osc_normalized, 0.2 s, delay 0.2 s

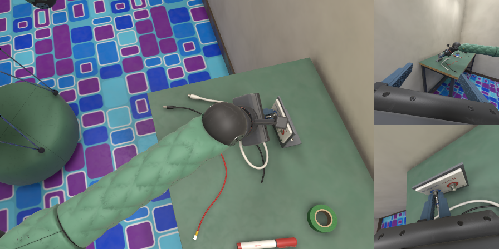R 939 -585 63, 72 19 -66, -8 -93 -35, 11. L 646 -32 252, 55 -83 -7, -82 -52 -22, 110. Base. Camera 650 -826 731, 12 39 -91, 95 -30 0

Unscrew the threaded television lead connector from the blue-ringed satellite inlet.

[0.001, 0.008, 0.002, -0.449, 0.023, -0.004, 0.86, 0.000, 0.000, 0.000, 0.000, 0.000, 0.000, -1.00, 0.000, 0.000, 0.000]
